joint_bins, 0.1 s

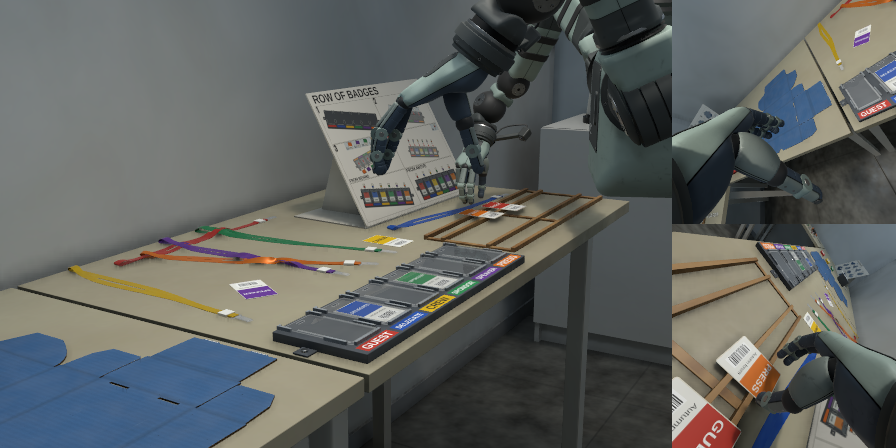R joints 155 51 -43 102 -24 -46 -114, 327 -447 45, -1 1 -100, 37 93 1, 49, tips 13 9 104, 20 70 105, 5 70 105, -8 34 56. L joints 155 2 -86 120 -71 -21 -35, 327 455 271, 0 0 -100, -100 0 0, 81, tips 13 10 103, 18 -89 104, 3 -90 105, -11 -90 102. Torso joints 665. Base. Camera 236 1338 427, 21 -95 -24, -98 -21 -2

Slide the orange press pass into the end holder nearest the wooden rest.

125 129 131 129 129 131 127 157 128 128 128 128 128 128 128 128 128 128 128 128 128 128 128 128 128 128 128 255 128 128 128 128 128 128 128 128 128 128 128 128 128 128 128 128
